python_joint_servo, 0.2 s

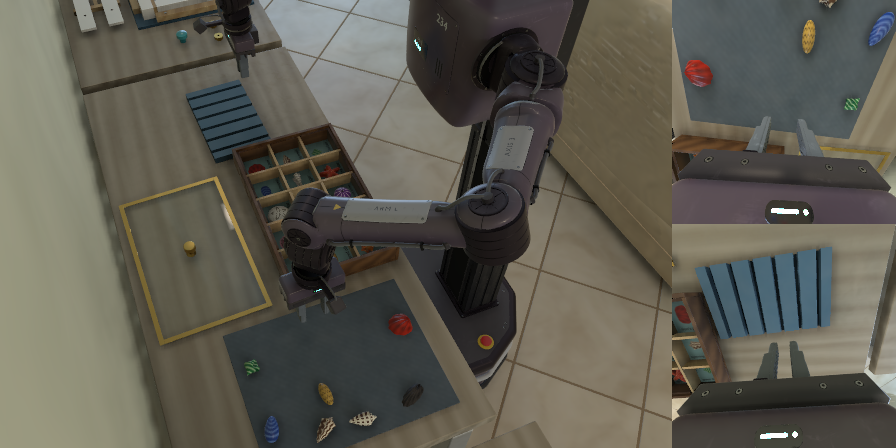R joints 99 80 -112 103 -76 -1 -67, 410 -423 132, 0 0 -100, 0 -100 0, 16. L joints 92 52 -110 96 -71 -1 46, 483 276 103, 0 0 -100, 100 5 0, 36. Torso joints 798. Base. Camera 687 898 1198, -23 -57 -79, -93 37 0
right.servo_j([1.731, 1.388, -1.958, 1.801, -1.335, -0.024, -1.166])
right.gripper.move(0.016)
left.servo_j([1.603, 0.909, -1.918, 1.673, -1.242, -0.013, 0.809])
left.gripper.move(0.036)
torso.move(0.798)
base.move(0.000, 0.000, 0.000)

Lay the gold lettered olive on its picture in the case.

left.servo_j([1.606, 0.986, -1.927, 1.568, -1.238, 0.021, 0.650])
